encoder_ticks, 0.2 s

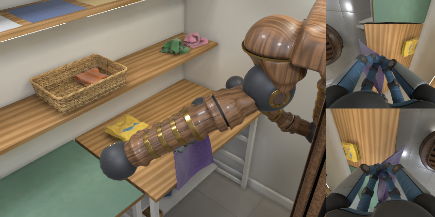R joints -49 -11 20 135 -10 -100 -109, 505 -100 300, 47 -1 -88, -62 71 -33, 2, tips 0 -10 180, 10 4 179, 0 12 181, -11 -2 183. L joints 53 65 -122 136 22 -89 -44, 505 127 299, 47 0 -88, 63 70 33, 0, tips 0 6 181, 11 -4 178, 2 -13 183, -11 -2 181. Torso joints 580. Base. Camera -210 918 1196, 59 -59 -55, -72 -69 -3
1493,1917,2276,3586,1933,915,811,2,0,-10,180,10,4,179,0,12,181,-11,-2,183,2657,2787,657,3599,2300,1036,1550,0,0,6,181,11,-4,178,2,-13,183,-11,-2,181,580,0,0,2048

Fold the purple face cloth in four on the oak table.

1493,1918,2276,3586,1933,915,810,0,0,25,155,-33,0,141,0,-37,139,39,0,138,2657,2788,657,3599,2301,1035,1549,0,0,-31,154,-30,0,143,0,41,139,37,0,139,580,0,0,2048
